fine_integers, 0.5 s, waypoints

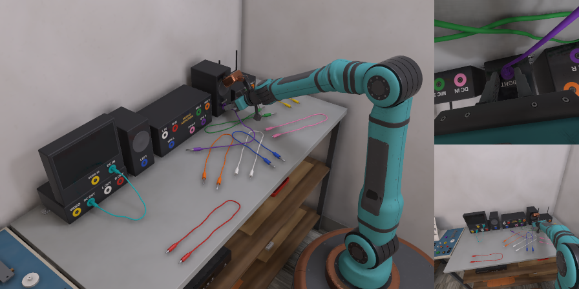R 778 -215 47, 82 -5 -57, 6 100 0, 29. Camera -19 1035 955, 46 -66 -60, -83 -56 -2
77772,-21483,4684,646,21825,-393,2949

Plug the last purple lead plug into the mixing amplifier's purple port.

73949,-13123,10100,-2016,22182,757,2949
